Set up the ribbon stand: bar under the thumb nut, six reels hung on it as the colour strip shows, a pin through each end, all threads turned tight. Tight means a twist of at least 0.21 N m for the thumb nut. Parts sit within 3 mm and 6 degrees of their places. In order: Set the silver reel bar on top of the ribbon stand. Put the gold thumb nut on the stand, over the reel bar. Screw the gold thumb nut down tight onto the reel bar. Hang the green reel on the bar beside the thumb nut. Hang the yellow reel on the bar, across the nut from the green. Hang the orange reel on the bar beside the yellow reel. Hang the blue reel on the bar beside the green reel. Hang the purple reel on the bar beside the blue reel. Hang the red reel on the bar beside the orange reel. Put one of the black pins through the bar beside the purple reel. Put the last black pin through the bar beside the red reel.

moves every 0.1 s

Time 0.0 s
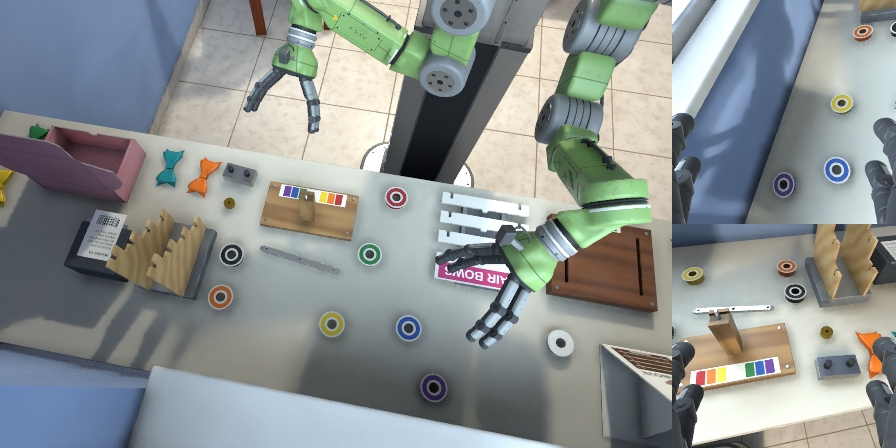C569 R474702389471564429407498536126t518426647i518574647m482574647r482426647e561680405 L553675283430561462487542590126t518574647i518426647m482426647r482574647e615679369

R500500501 L500499501
R497498502t500506500i500494500m500494500r500506500
R492495502t500512500i500489500m500489500r500511500
R482491504501499499500t500511500i500489500m500489500r500511500
R470485505t500509499i500489499m500489499r500511499
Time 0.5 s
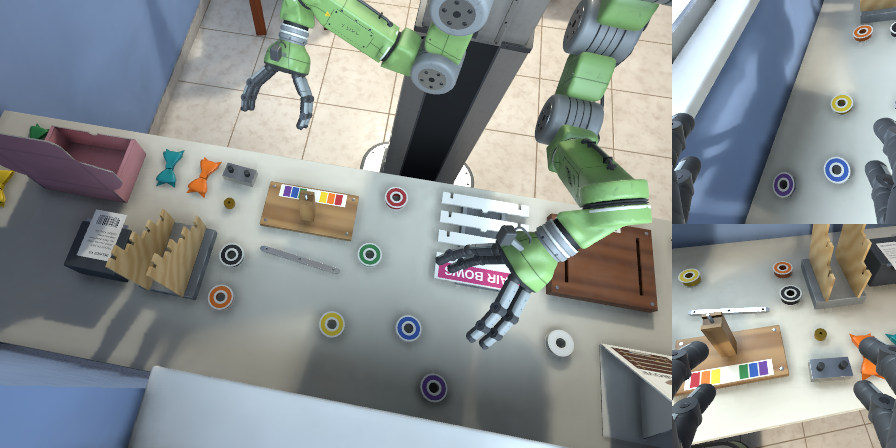C569 R469699390473565429406498535109t518438647i518562647m482562647r482438647e556681408 L553675283430561462487542590126t518574647i518426647m482426647r482574647e615679369

R458479505501499499500t500506500i500489500m500489500r500511500
R448475505502499499500t500505500i500489500m500489500r500511500
R443472502503499499500t500506500i500488500m500488500r500512500
R441472498503499498500t500507500i500489500m500489500r500511500
R442473491503499498500t500508500i500489500m500489500r500511500e432490513
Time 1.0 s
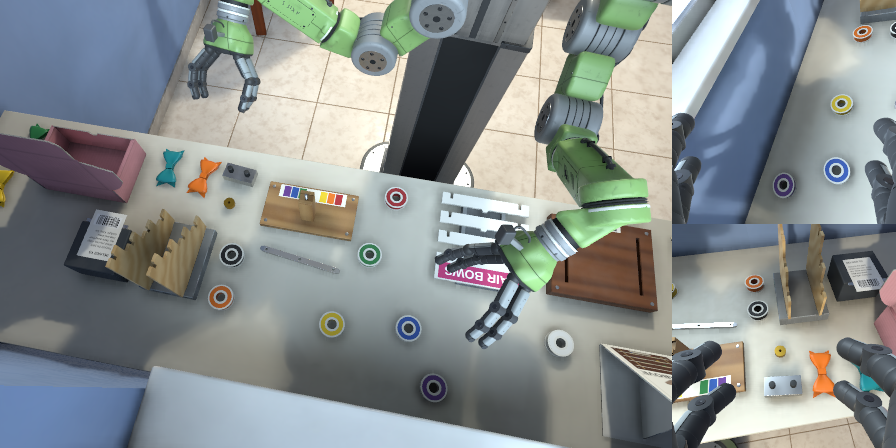C569 R441686391477569431405500532082t518448647i518546647m482546647r482454647e525681420 L553675283430561462487542590126t518574647i518426647m482426647r482574647e615679369

R444475484503499499500t500508500i500490500m500490500r500510500e434488507
R448477475503499499500t500508500i500495500m500495500r500505500e440486500
R453480466503500499500t500509500i500495500m500495500r500505500e446483493
R462484457504500499500t500509500e456485486
R471488450504500499500t500503500i500491499m500491499r500509499e465487480
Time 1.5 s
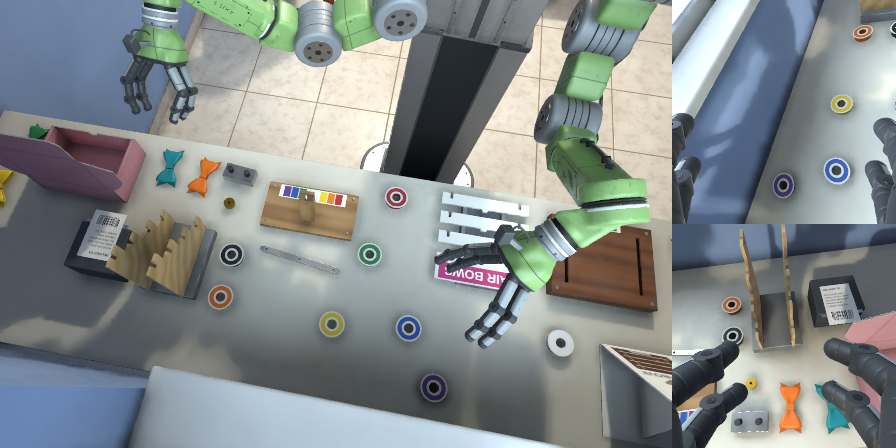C569 R416677374481574435405502530060t518461647i518537647m482537647r482463647e495673419 L553675283430561462487542590126t518574647i518426647m482426647r482574647e615679369

R482492443503501499500t500515498i500474494m500474494r500526494e474492476 Le500500500
R492496439502501500500t500503500i500497500m500497500r500503500
R503500438502501500500t500501500i500508501m500508501r500492501
R511502438502502500500t500495501
R519505439502502500500
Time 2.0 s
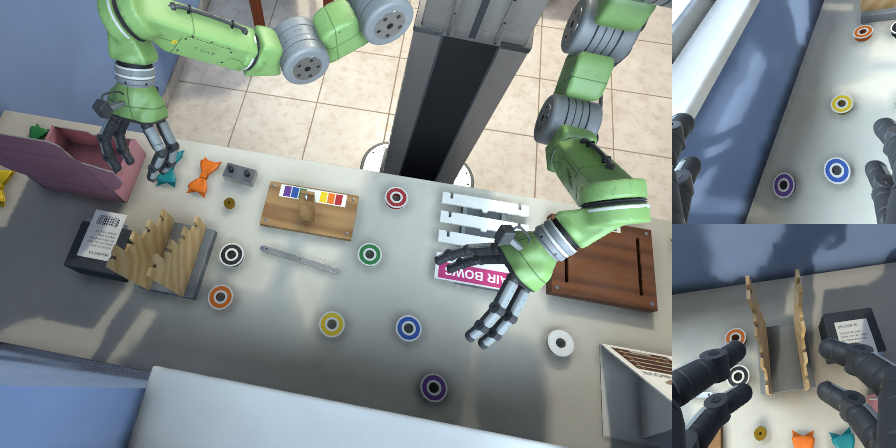C569 R414676345482577439405503531053t518465647i518534647m482534647r482466647e486669405 L553675283430561462487542590126t518574647i518426647m482426647r482574647e615679369

R526507440502502500500i500503500m500503500r500497500
R532508443501502500500
R537509446501502500500
R541510450500502500500
R545510453500503500500
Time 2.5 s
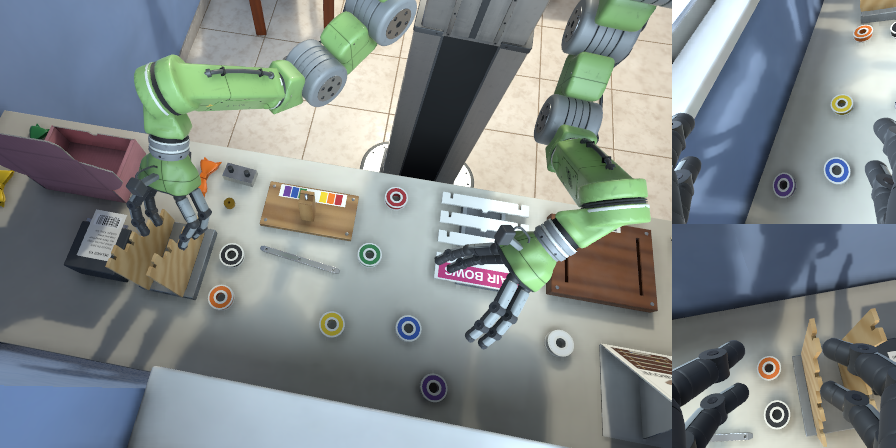C569 R429680315481579442406502535057t518464647i518536647m482536647r482464647e493671393 L553675283430561462487542590126t518574647i518426647m482426647r482574647e615679369

R549511457500503501500
R552512461500503501500
R555513468500503501500
R557514474499503500500
R559516481499504500500
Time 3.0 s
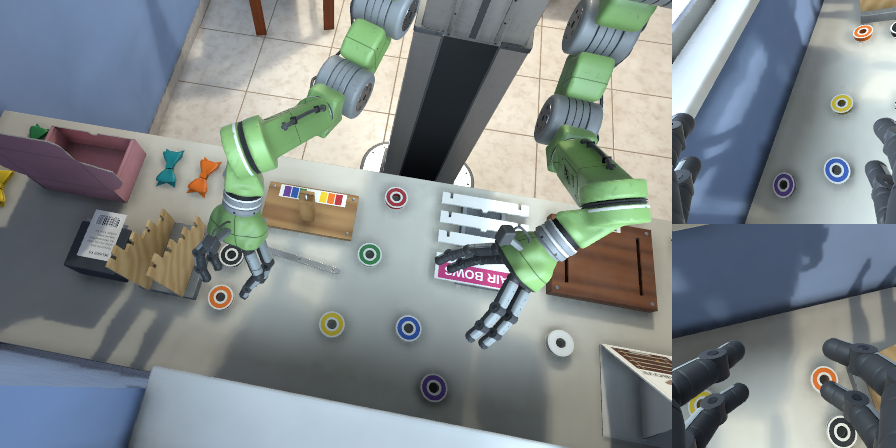C569 R459688294476579444409501541057t518464647i518537647m482536647r482464647e507675388 L553675283430561462487542590126t518574647i518426647m482426647r482574647e615679369

R560519489499504501500
R559522498499505501500
R557524506498505501500
R551523512498504501500
R543521516499504501500
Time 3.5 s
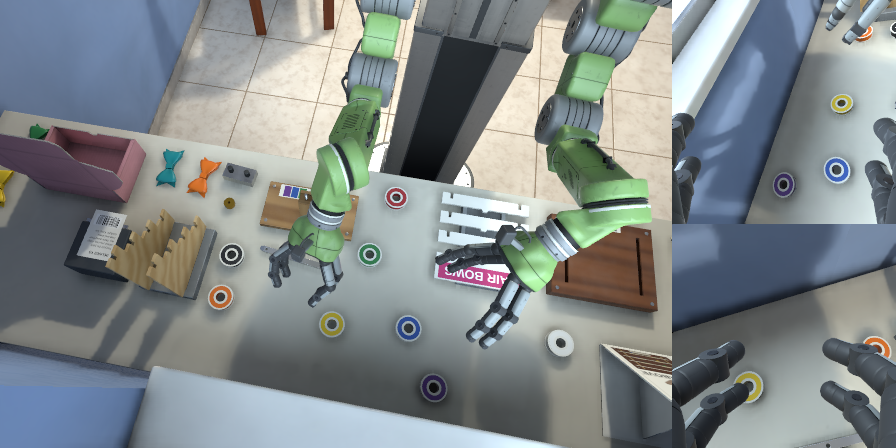C569 R485699295469577444412500548057t518464647i518537647m482536647r482464647e522682398 L553675283430561462487542590126t518574647i518426647m482426647r482574647e615679369

R531516514499503500500
R519511511499502500500
R509506506
R503502503
R501500501
hold
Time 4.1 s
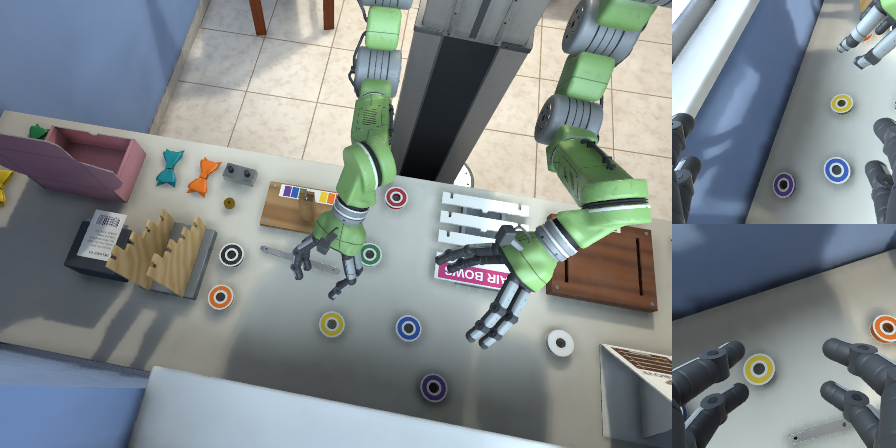C569 R495704299467576445414500551057t518464647i518537647m482536647r482464647e525684405 L553675283430561462487542590126t518574647i518426647m482426647r482574647e615679369

hold
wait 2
R500499502
Re499507495
hold
Re499505495
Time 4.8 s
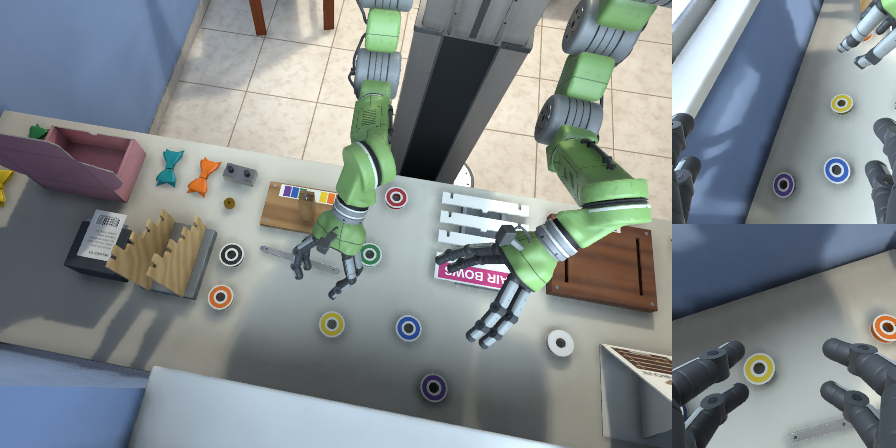C569 R495704299467577445414500551057t518464647i518537647m482536647r482464647e525685405 L553675283430561462487542590126t518574647i518426647m482426647r482574647e615679369

R501499501
B500499498
B497494489
B493485474
L498499503 B488474456
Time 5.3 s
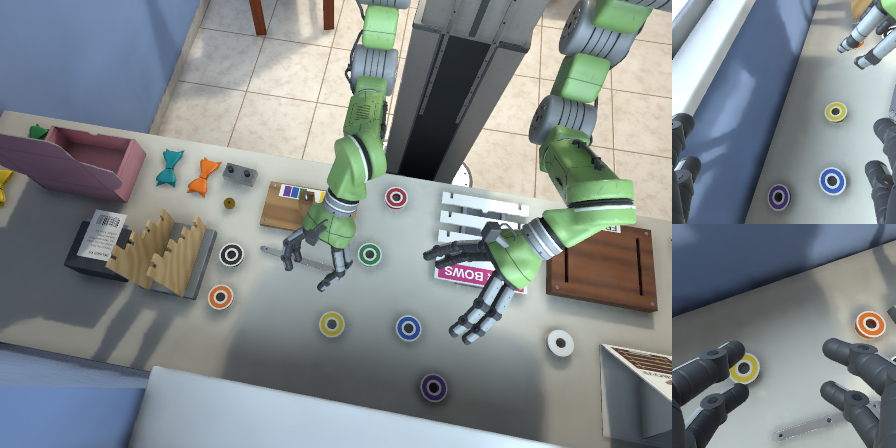C569 R490704303465577446416499554057t518464647i518536647m482536647r482464647e522686408 L548675285429560465490541591126t518574647i518426647m482426647r482574647e611679370

B484466442
B481461433
B480460431
B481462434
B484468443
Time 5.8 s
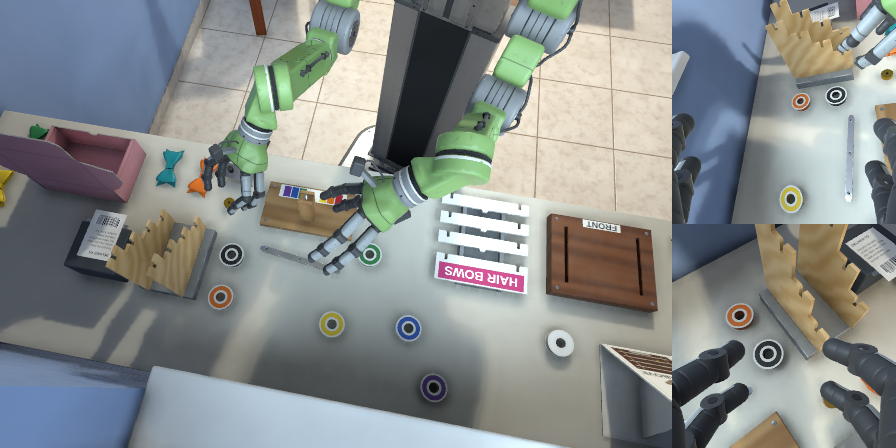C569 R444704348453577456432501573057t518464647i518537647m482536647r482464647e504686437 L495675316423561483513542590126t518574647i518426647m482426647r482574647e582679379

B488476456
B493485474
hold
hold
hold
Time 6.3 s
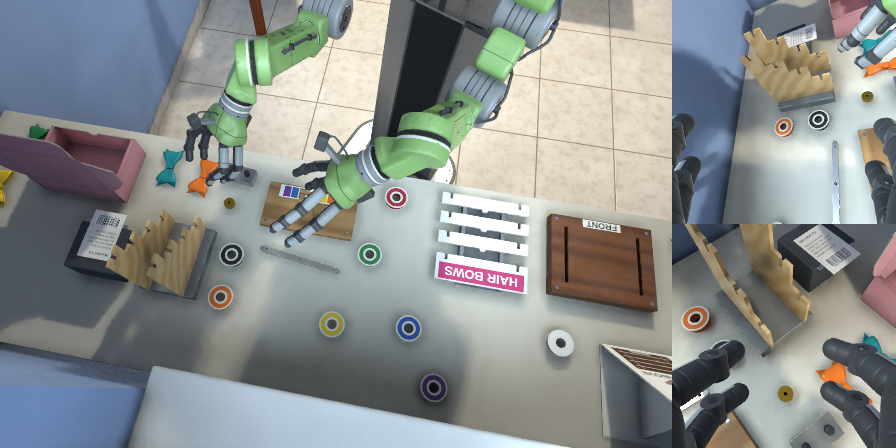C569 R436704359450577459437500577057t518464647i518537647m482537647r482464647e500686448 L485675324421561488519542589126t518574647i518426647m482426647r482574647e572679384

hold
hold
hold
hold
hold
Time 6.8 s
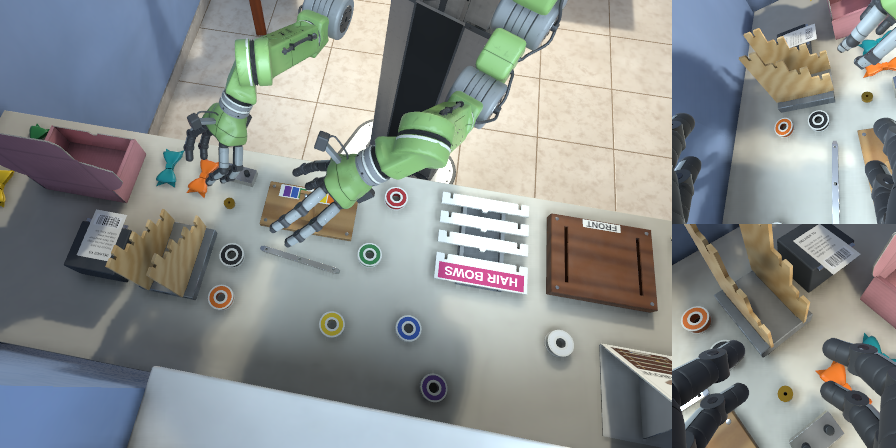C569 R435704360450576459437500577057t518464647i518537647m482537647r482464647e500686448 L484675325421561488519542589126t518574647i518426647m482426647r482574647e572679384

hold
hold
hold
R501503501e500504500 L501503502e500504500
R500510502e500511500 L500510502e500511500
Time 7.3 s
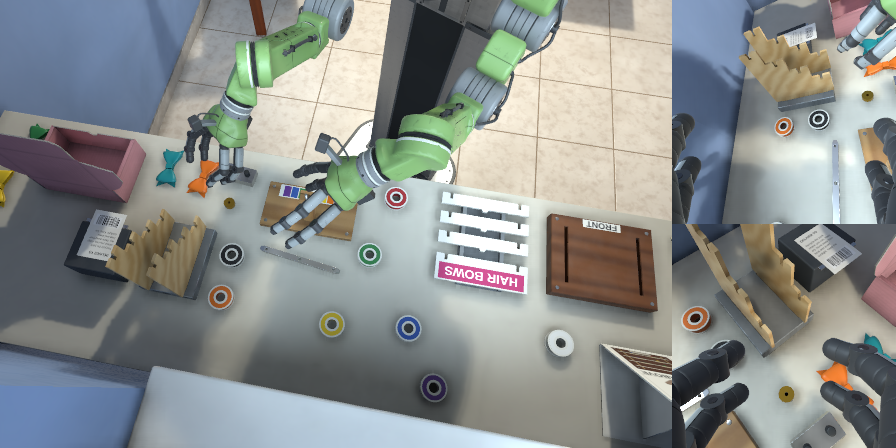C569 R436704359450576459437500577057t518464647i518537647m482537647r482464647e500686448 L485675325421561488519542589126t518574647i518426647m482426647r482574647e572680384

R500519502e500518500 L500518501e500518500
R500524501e500522500 L500524500e500522500
R501527500e500523501 L501527500e501524501
R501524500e500523500 L501525501e501524501
R501521501e500523499 L501522501e500523500
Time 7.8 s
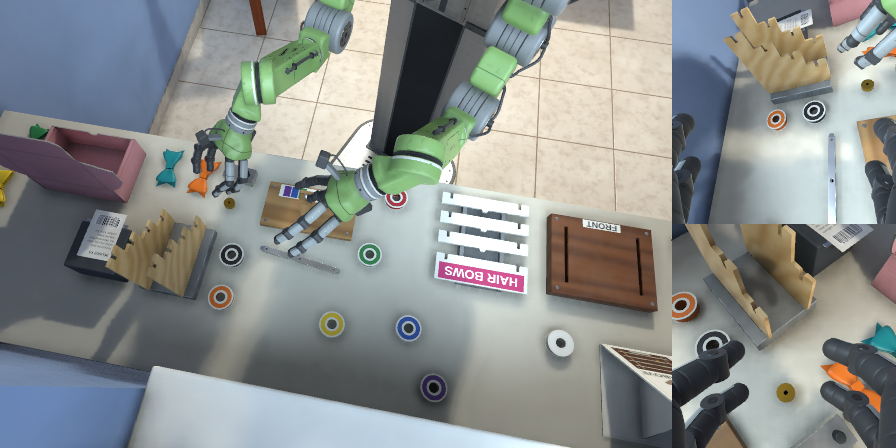C569 R435716359450577459437500577057t518464647i518537647m482537647r482464647e500697448 L485688324421561488519542589126t518574647i518426647m482426647r482574647e573691385

R501519501e499523499 L501519501e499522499
R500515501e499520498 L501514501e498520497
Re499511498 L501506501
hold
hold
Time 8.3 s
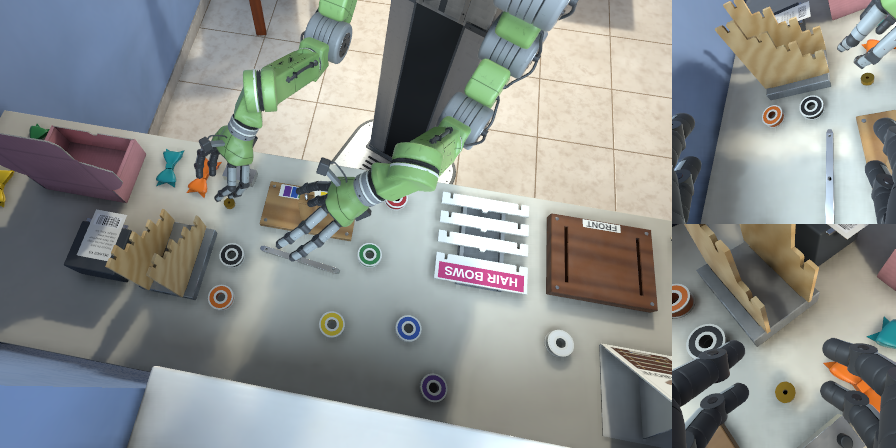C569 R435722359450576459437500577057t518464647i518537647m482537647r482464647e500705448 L485694324421561488519542589126t518574647i518426647m482426647r482574647e572698384

hold
R501500501
L500500501
hold
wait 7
R501504501 L500504502500500498500t500497500i500503500m500503500r500497500
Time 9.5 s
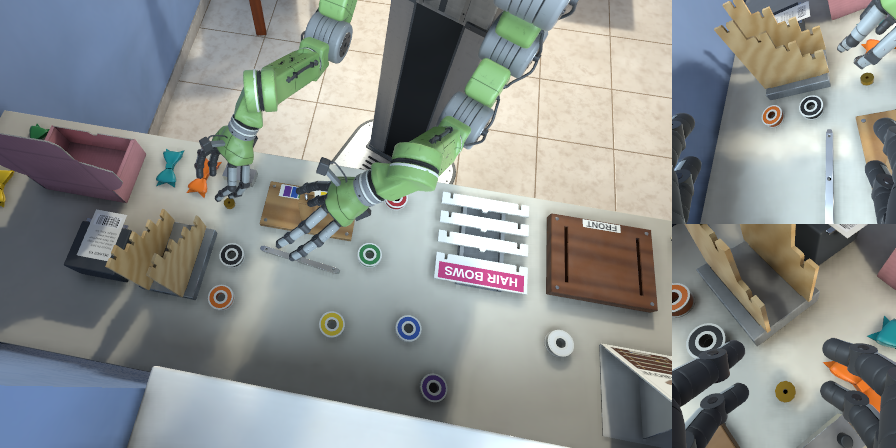C569 R435723359450576459437500577057t518464647i518537647m482537647r482464647e500705448 L485694325422561488519542589126t518574647i518426647m482426647r482574647e572698384

R501509501 L499509503500499495500t500492500i500509500m500509500r500491500
R501516501 L498519501501498489500t500488500i500512500m500512500r500488500
R501521501 L498529499502497484500t500489500i500511500m500511500r500489500
R501525502 L500540495502496479500t500492500i500511500m500511500r500489500
R501525502 L503547491503496476500t500494500i500511500m500511500r500489500
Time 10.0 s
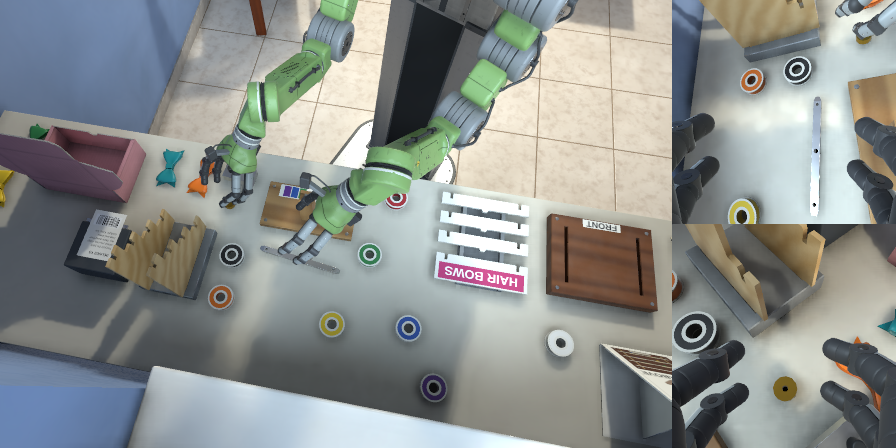C569 R436733360450577459437500577057t518464647i518537647m482537647r482464647e501706450 L485709323441580487525534591101t518559647i518442647m482442647r482558647e568696383

R501519501 L506549488505496475500t500495500i500511500m500511500r500489500
R501512501 L508550488506496474500t500495500i500511500m500511500r500489500
R501506500 L508550492506497474500t500493500i500511496m500511496r500489496
R501502501 L508549496507498475500t500492500i500511492m500511492r500489492
L508543500506499478500t500491500i500512486m500512486r500488486
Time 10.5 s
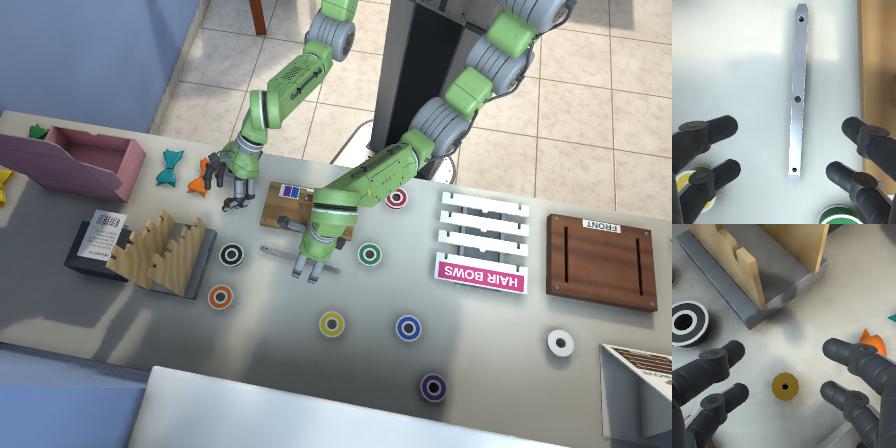C569 R436738360450577459437500577057t518464647i518537647m482537647r482464647e502708452 L489736319483598495530510595072t518549647i518461642m482461642r482539642e556691375

L507535501505500482500t500491496i500512487m500512487r500488487
L505524503504500487500t500491492i500511491m500511491r500489491
L504514502502500492500t500491489i500511496m500511496r500489496
L503506502t500489487i500506499m500506499r500494499
L501502501500500499500t500489491i500505500m500505500r500495500
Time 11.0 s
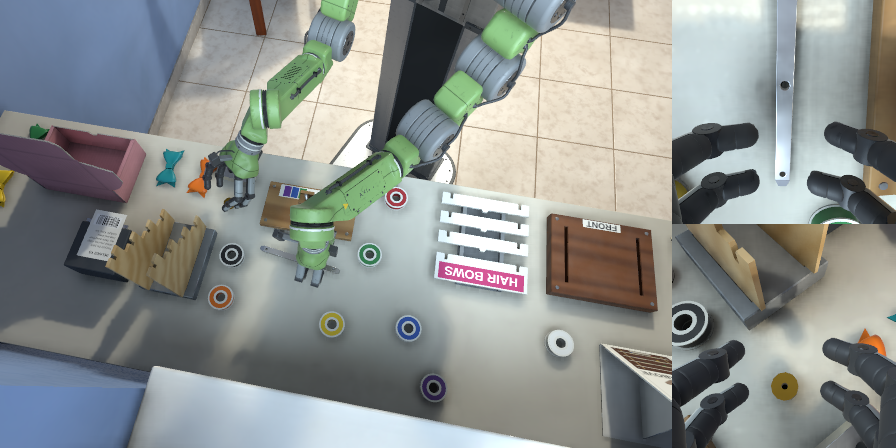C569 R436738360450577459437500577057t518464647i518537647m482537647r482464647e502708452 L492746320500600500531500595041t518532633i518476630m482476630r482524630e549688371

Lt500491495i500504500m500504500r500496500
Lt500494499i500503500m500503500r500497500
Lt500495500
L501499501t500496500i500499500m500499500r500501500
L501500501t500494498i500504498m500504498r500496498
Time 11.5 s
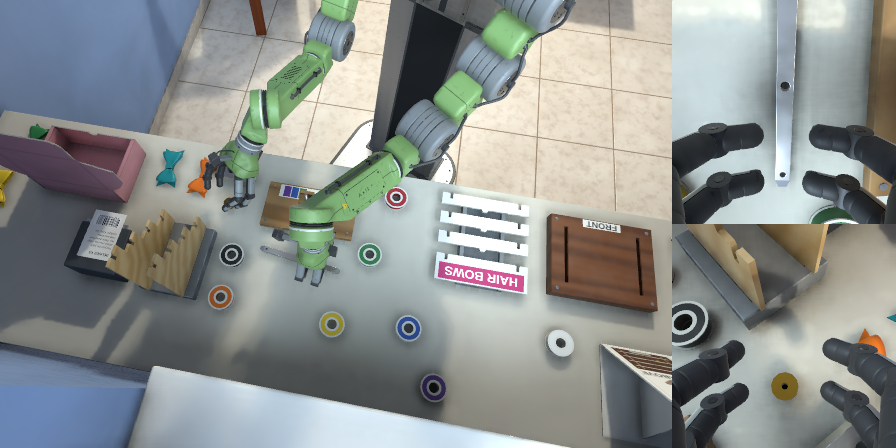C569 R436738360450577459437500577057t518464647i518537647m482537647r482464647e502708452 L491746320500600500531500595028t518523631i518478630m482478630r482522630e549688371

L501502501t500499500i500501500m500501500r500499500
L501505500t500496498i500508497m500508497r500492497
L501510500t500500501i500498501m500498501r500502501
L500514500i500498501m500498501r500502501
L501516501
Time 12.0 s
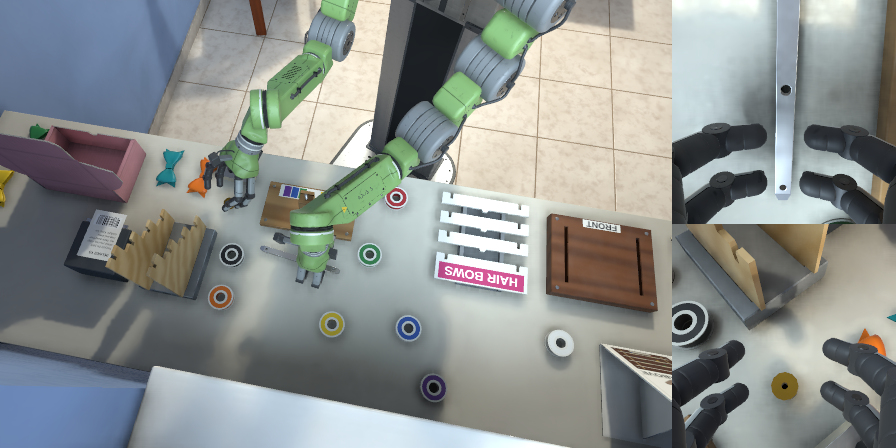C569 R436737360450577459437500577057t518464647i518537647m482537647r482464647e502708452 L491751319500600500531500595024t518520631i518480630m482480630r482520630e549689371

L501513501500500501500
L501510501t500501500
L501507500
L501505501
hold
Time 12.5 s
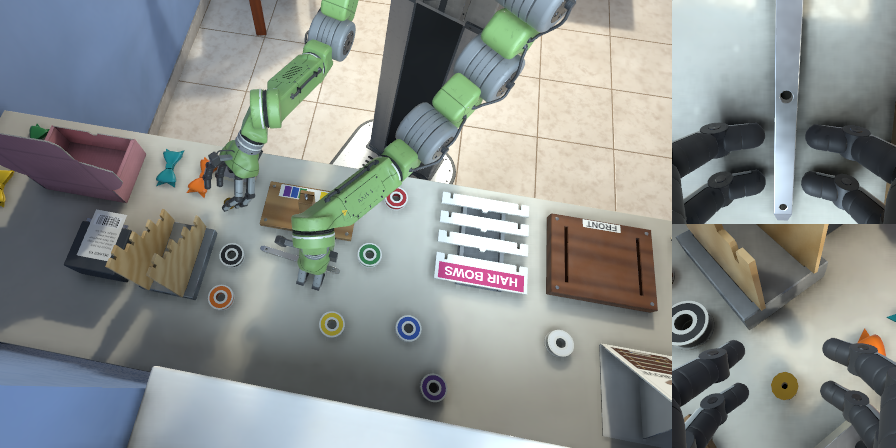C569 R436737360450576459437500577057t518464647i518537647m482537647r482464647e502708452 L491755320500600500531500595026t518521630i518479630m482480630r482521630e549690371

hold
Lm500499501r500501501
Li500499501
hold
Lt500497501i500502501m500502501r500498501
Lt500495500i500505500m500504500r500496500
L501501501m500505500r500495500
Lt500496500i500505500m500505500r500495500
Li500505500m500505500r500495500
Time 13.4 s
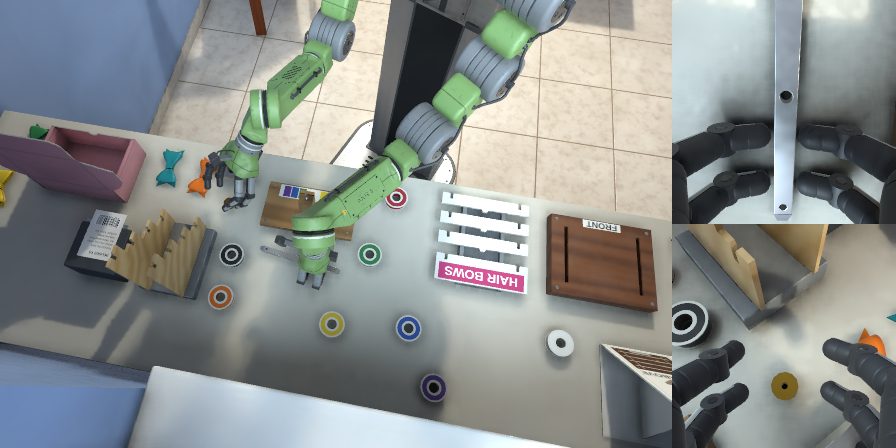C569 R436738360450577459437500577057t518464647i518537647m482537647r482464647e502708452 L491755320500600500531500595016t518516630i518484630m482484630r482516630e549690371

Lt500498500m500504500r500496500
L501500501t500497500i500505500m500504500r500496500
Lt500497500i500499500m500500501r500501500
Lt500499499i500504498m500504498r500496498
L501501501t500494495i500512493m500512493r500488493
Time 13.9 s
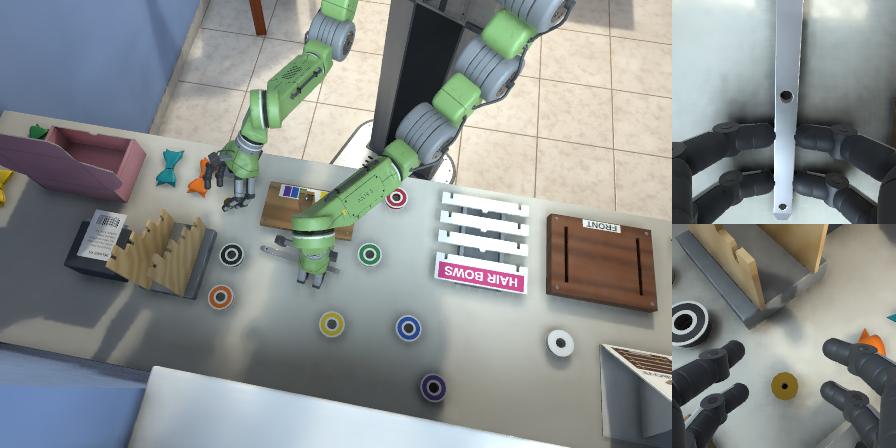C569 R436737360450577459437500577057t518464647i518537647m482537647r482464647e502708452 L491755320500600500531500595011t518514631i518486631m482486631r482514630e549690371

Lt500489492i500520487m500519487r500480487
Lt500488492i500520487m500520487r500479487
hold
hold
L501501501
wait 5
L501500501
L501499501
L501497501
L501493501
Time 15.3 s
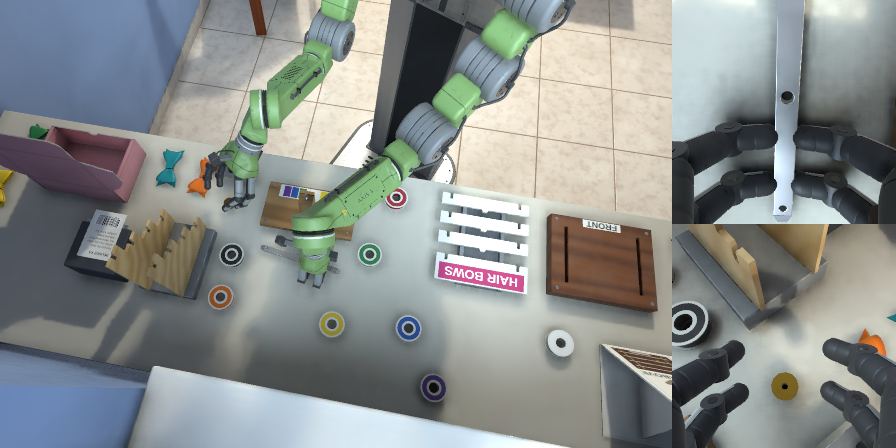C569 R436738360450577459437500577057t518464647i518537647m482537647r482464647e502708452 L492755320500600500531500595009t518513629i518488629m482488629r482513629e550691371

R501498501 L502485502
L505478504
L508468508
L512458511
L516448514
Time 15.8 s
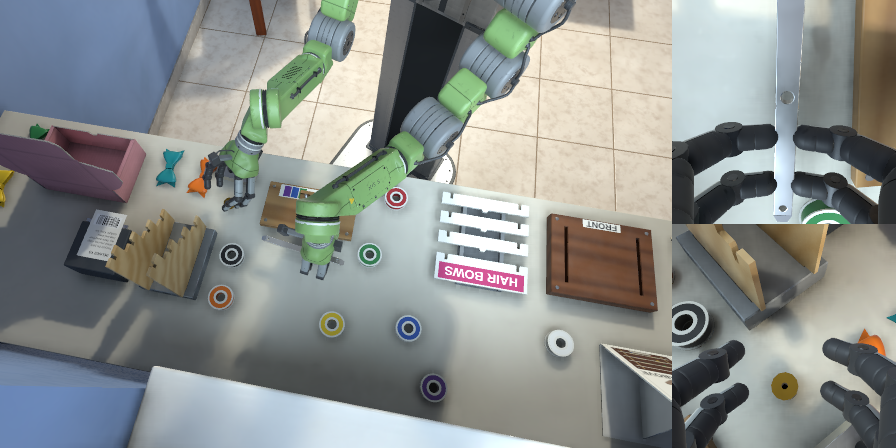C569 R436737360450577459437500577057t518464647i518537647m482537647r482464647e502708452 L494742322499600500531500595009t518513629i518488630m482488629r482513629e552688374

L518443516
L517447515
L514455513
L510469509
Re500501499 L506481506e503482503
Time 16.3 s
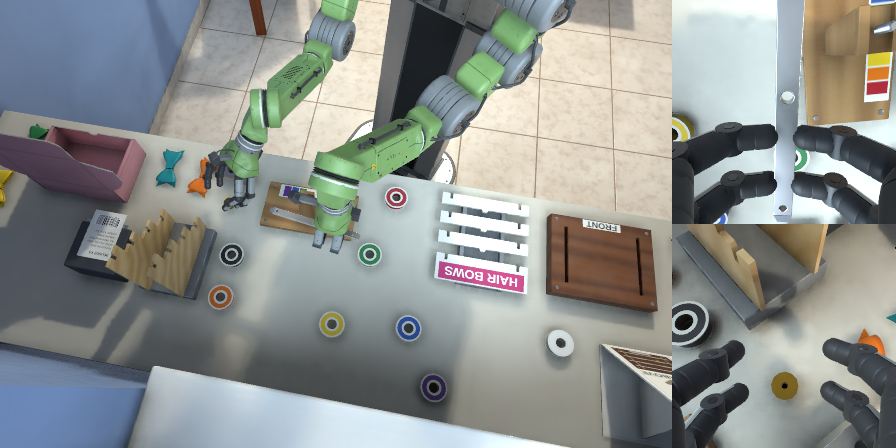C569 R436737360450577459437500577057t518464647i518537647m482537647r482464647e502708452 L502718329499600500531501595009t518513629i518488630m482488629r482513629e558678378

L504491503
hold
hold
hold
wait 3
L501498501
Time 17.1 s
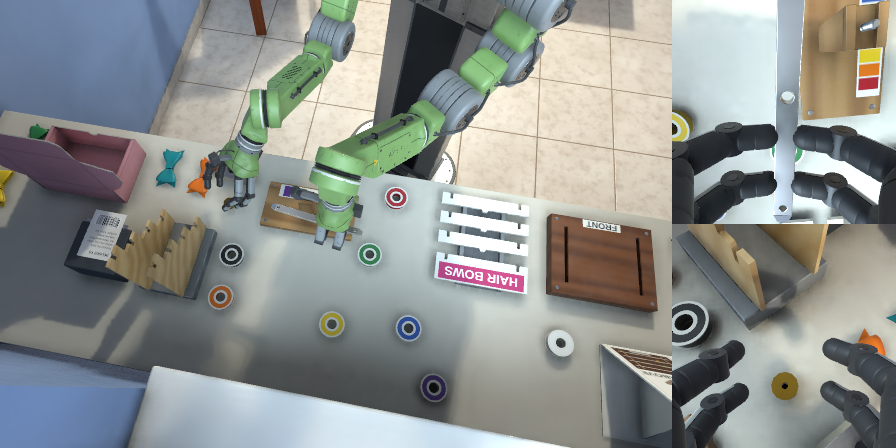C569 R436737360450577459437500577057t518464647i518537647m482537647r482464647e502708452 L503716330500600500531500595009t518513629i518488630m482488629r482513629e558675379

hold
hold
hold
R499502499t500506500i500494500m500494500r500506500
R498506499t500512500i500489500m500489500r500511500
R497512498501501500500t500513500i500488500m500488500r500512500
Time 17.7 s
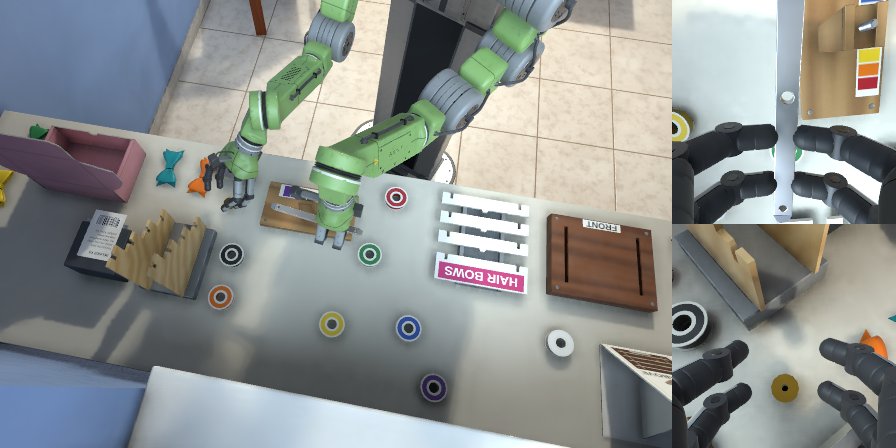C569 R435738359450577459437500577047t518469647i518532647m482532647r482468647e501708451 L503715330500600500531500595009t518513629i518488630m482488629r482513629e558675379

R497516498t500512500i500488500m500488500r500512500
R499517498t500506500i500495500m500495500r500505500
R500516500t500504500i500495500m500495500r500505500
R500512500t500503499i500497499m500497499r500503499
R500507501t500506498i500492498m500492498r500508498
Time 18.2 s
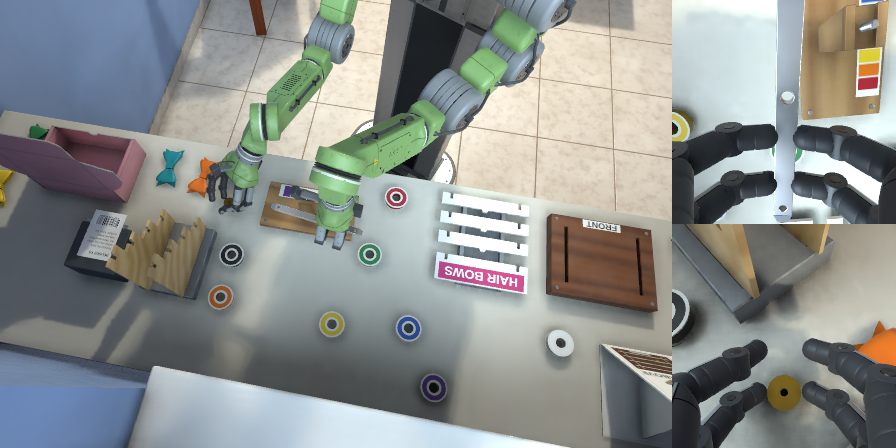C569 R434746358450577460437499578025t518481647i518522647m482522647r482478647e501709451 L503715330500600500531500595009t518513629i518488630m482488629r482513629e558675379

R501503501t500501500i500499500m500499500r500501500
Rt500504499i500495499m500494499r500506499
Rt500497501i500501501m500498501r500502501
hold
hold
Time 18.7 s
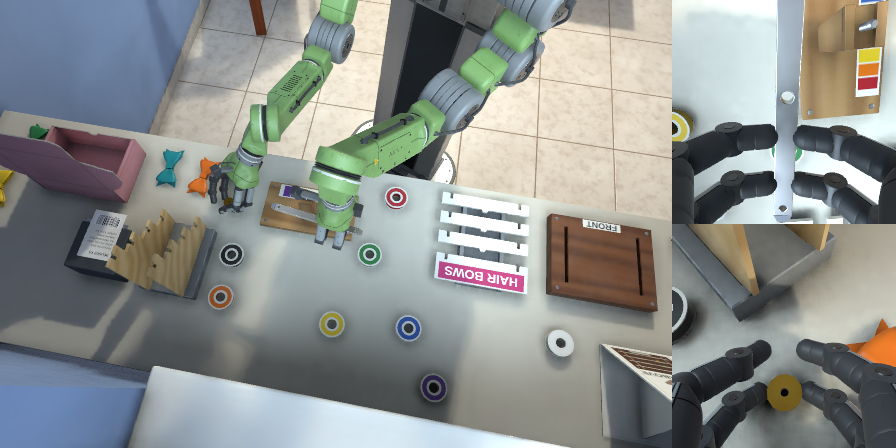C569 R434747358450577460437500578019t518483646i518518646m482520647r482480647e501709451 L503715330500600500531500595009t518513629i518488630m482488629r482513629e558675379

Rm500497499r500503499
hold
Rr500504499
R500498500m500496499 L500500502
R500495500r500504499
R501491500
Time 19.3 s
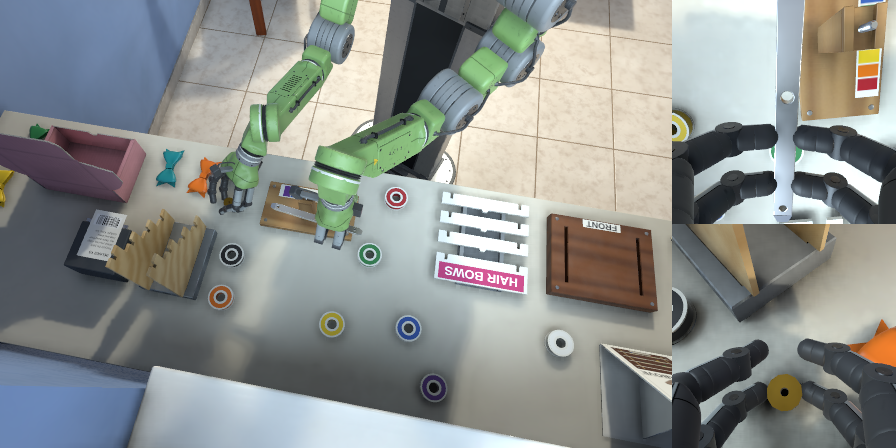C569 R434747358450577460437499578021t518482647i518518646m482520647r482480647e501709451 L503716330500600500531500595009t518513629i518488630m482488629r482513629e558675379

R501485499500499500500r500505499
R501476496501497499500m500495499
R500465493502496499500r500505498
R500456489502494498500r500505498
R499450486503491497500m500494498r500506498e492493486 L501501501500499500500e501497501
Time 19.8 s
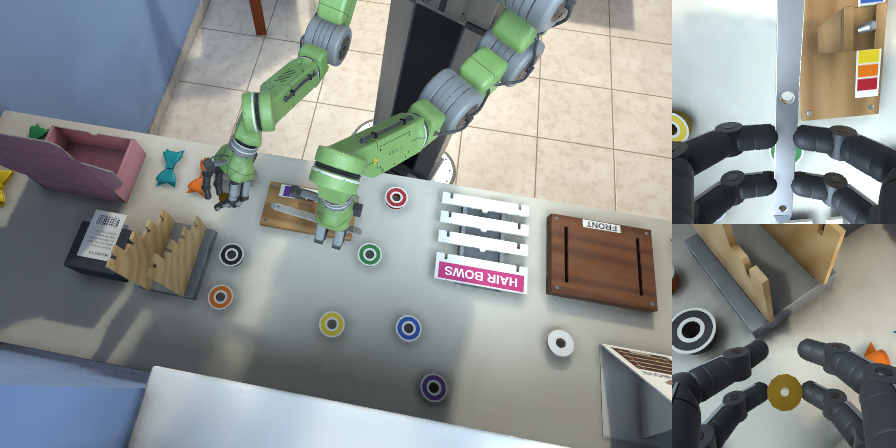C569 R434733355454579459433499574021t518481647i518518646m482520647r482480647e499706446 L503716330500600500531500595009t518513629i518488630m482488629r482513629e558675379

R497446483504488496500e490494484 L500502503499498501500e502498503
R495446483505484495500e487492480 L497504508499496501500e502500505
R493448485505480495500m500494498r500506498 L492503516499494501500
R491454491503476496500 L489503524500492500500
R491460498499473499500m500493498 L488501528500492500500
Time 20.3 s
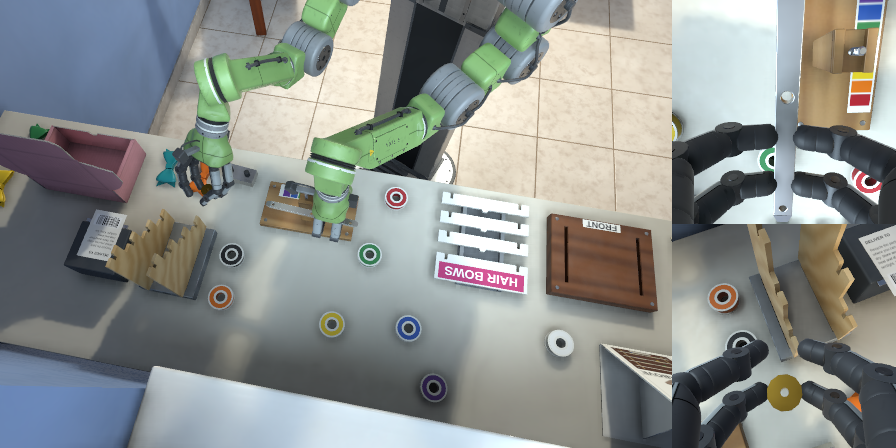C569 R432709348470583453416500554021t518481647i518518646m482520647r482480647e486696432 L500717334499600499525501597009t518513629i518488630m482488629r482513629e559675383

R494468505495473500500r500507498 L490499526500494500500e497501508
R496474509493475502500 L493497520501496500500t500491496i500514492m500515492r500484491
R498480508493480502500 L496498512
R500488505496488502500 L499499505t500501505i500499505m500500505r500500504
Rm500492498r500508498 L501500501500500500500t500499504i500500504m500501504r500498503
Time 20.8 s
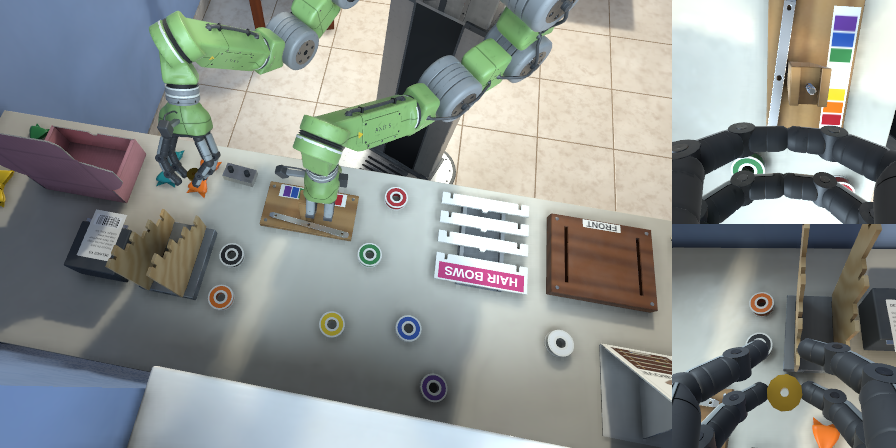C569 R430695350492578438401500513021t518481647i518518646m482520647r482480647e479692433 L496717344499600500517500599000t518507628i518496628m482495628r482506628e559675386

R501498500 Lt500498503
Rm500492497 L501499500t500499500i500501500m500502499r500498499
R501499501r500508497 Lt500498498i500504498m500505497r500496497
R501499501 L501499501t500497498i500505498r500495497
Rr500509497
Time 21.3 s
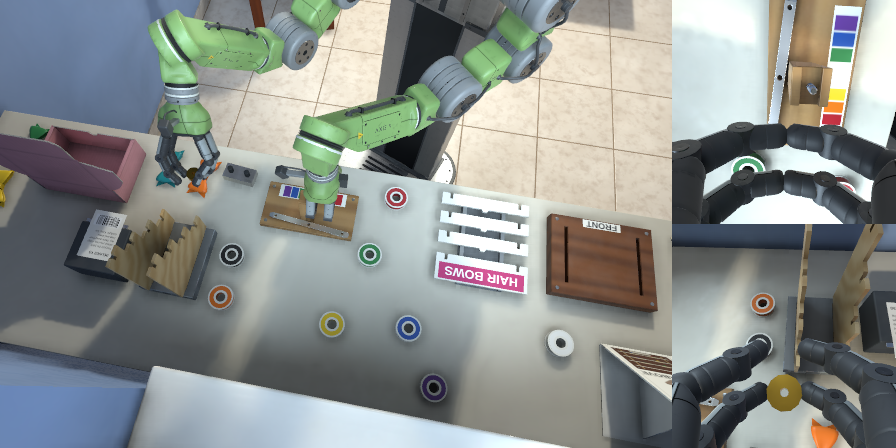C569 R430695350492578438401500513021t518481647i518518646m482519647r482480647e479692433 L496717344500600500517500599000t518508631i518495631m482494631r482506631e559674386

Li500504498
Rm500491497
L503502499500499500500t500501499i500499499m500500499r500500499
Rr500509497 L505505496500498500500t500509500i500490500m500491500r500509500
L509512493500497500500t500515500i500482500m500483500r500516500
Rm500491498r500510497 L511518491500496500500t500515501i500483500m500483500r500516500
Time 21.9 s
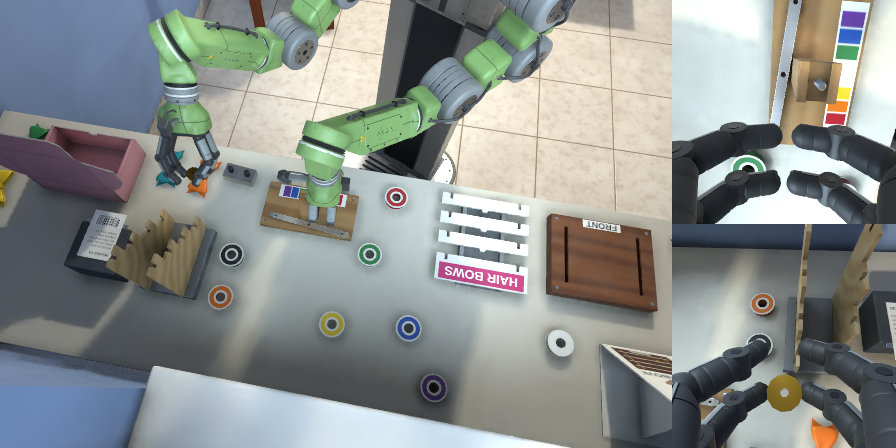C569 R430695350492578438401500513021t518481647i518518646m482519646r482480647e479692433 L498720343500600500514500599012t518515631i518488631m482487631r482513631e560676385

L510526492500496500500
L507533495500497500500t500503500m500495500r500505500
Rm500490497 L504538498
L502538500t500499499
L501530501
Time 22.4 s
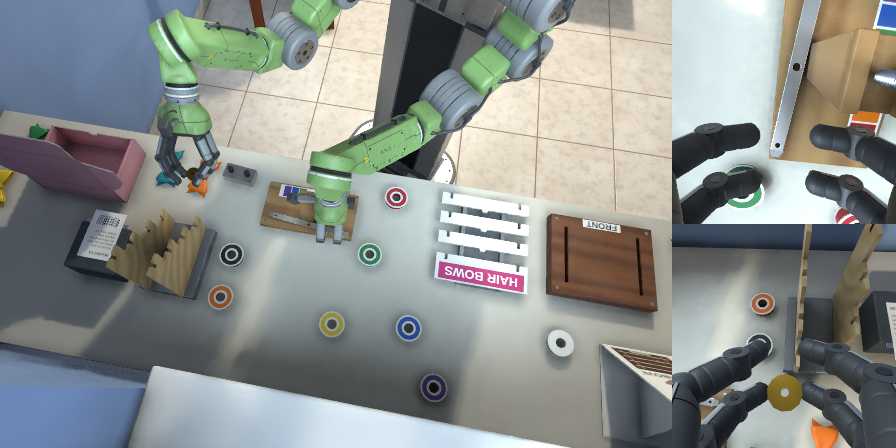C569 R430695350492578438401500513021t518481647i518518646m482520647r482481647e479692433 L500735340500600500510500600032t518524631i518476631m482476631r482524631e562684386

Rr500510497 L501521501
L501510500
Rm500489496 L501503500
hold
hold
